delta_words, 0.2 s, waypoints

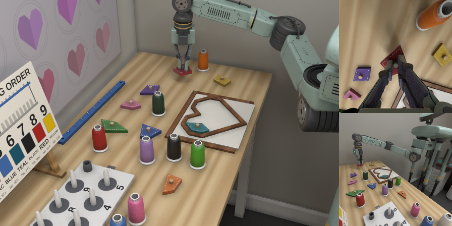R 36 750 1373, -1 100 1, 100 1 -4, 10. Base. Camera 829, -1 58 82, 100 2 0

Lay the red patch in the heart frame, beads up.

R right 30 up 3 near 54 tipnear 1 cw 1 close 10 B499500500
